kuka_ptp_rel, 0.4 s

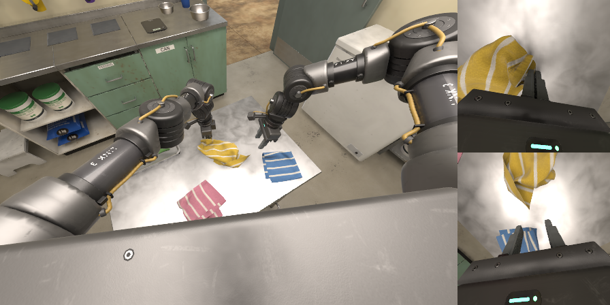R joints 95 32 -122 107 -48 -1 70, 485 -183 957, 0 21 -98, 100 3 1, 45. L joints 70 -16 -102 13 -71 2 34, 604 46 855, 0 0 -100, 100 4 0, 2. Torso joints 856. Base. Head -7 60. Camera 114 2 1535, 49 -7 -87, -12 -99 1

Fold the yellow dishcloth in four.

L: PTP_REL {A1 0.05, A2 -0.24, A3 -1.64, A4 0.11, A5 0.32, A6 1.26, A7 0.88}
L: GRIP(8.0)
